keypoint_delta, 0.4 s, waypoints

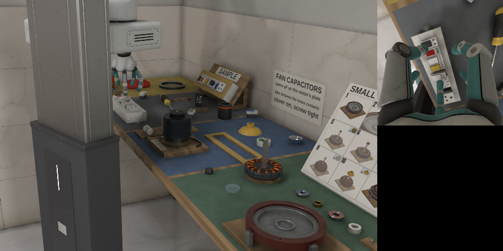R -262 442 1792, -2 97 23, 69 18 -70, 90, tips 0 -51 147, 48 -16 147, 33 46 146, -30 41 147, -57 -18 147. Base. Camera 544, 1 32 95, 100 -2 0

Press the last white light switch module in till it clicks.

R500515502506495508490501508t500499500i501499500m498498500r499501500l503501500 B500500500
